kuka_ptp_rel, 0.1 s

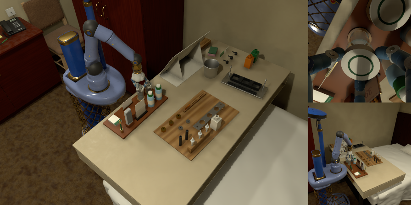R joints 12 8 42 133 -7 42 31, 332 146 1001, -1 1 -100, 100 7 -1, 53, tips 0 -33 146, 31 17 146, -30 18 146. Torso joints 580. Base. Camera 1343 -759 2332, -47 48 -74, 75 66 -5

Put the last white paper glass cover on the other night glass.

PTP_REL {A1 -0.49, A2 0.25, A3 -0.06, A4 -0.02, A5 -0.97, A6 -0.06, A7 0.66}
GRIP(38.5)
